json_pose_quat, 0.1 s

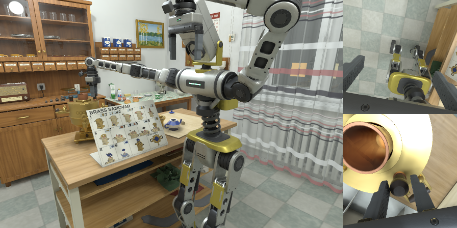R 357 -674 294, 0 0 -100, -65 -76 0, 35. L 307 148 528, 0 0 -100, 0 -100 0, 110. Base. Camera 765 662 524, -59 -76 -27, -79 62 -1
{"right": {"position": [0.357, -0.674, 0.294], "rotation": [0.001, -0.938, 0.346, -0.001], "gripper": 0.035}, "left": {"position": [0.307, 0.148, 0.528], "rotation": [0.000, -1.000, 0.000, 0.000], "gripper": 0.110}, "base": [0.000, 0.000, 0.000]}

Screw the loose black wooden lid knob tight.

{"right": {"position": [0.357, -0.674, 0.295], "rotation": [0.002, -0.993, 0.118, -0.001]}}
